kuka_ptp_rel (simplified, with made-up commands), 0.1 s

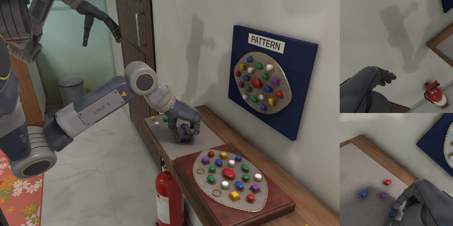R joints -80 33 68 104 -34 -76 1, 477 -47 15, 0 0 -100, 100 0 0, 9, tips 15 30 125, 15 64 125, 7 43 75, -10 40 66, -21 40 60. L joints -89 -66 137 129 80 -107 21, 334 341 232, 0 0 -100, -100 0 0, 96, tips 15 12 123, 21 -106 124, 4 -106 125, -13 -107 122, -28 -104 102. Torso joints 568. Base. Camera 227 -611 424, 31 83 -47, 93 -37 -4

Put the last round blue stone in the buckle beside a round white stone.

R: GRIP(1.3)
